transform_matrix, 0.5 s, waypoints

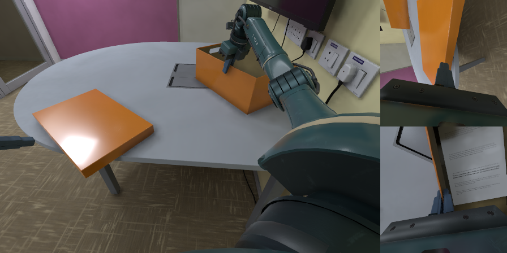R 540 -625 133, 31 -5 -95, -14 -99 0, 3. L 646 61 83, 22 -78 -58, 3 61 -80, 0. Camera 94 -55 437, 58 -49 -65, -64 -76 0
right matrix: 0.939 -0.145 0.312 0.540 -0.138 -0.989 -0.046 -0.625 0.316 0.000 -0.949 0.133; gripper: 0.003
left matrix: -0.974 0.027 0.225 0.646 -0.163 0.605 -0.779 0.061 -0.157 -0.796 -0.585 0.083; gripper: 0.000

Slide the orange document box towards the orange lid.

right matrix: 0.941 0.145 0.307 0.443 0.140 -0.989 0.040 -0.462 0.309 0.005 -0.951 0.136; gripper: 0.001
left matrix: -0.980 -0.010 0.197 0.644 -0.166 0.581 -0.797 0.061 -0.107 -0.814 -0.572 0.083; gripper: 0.001
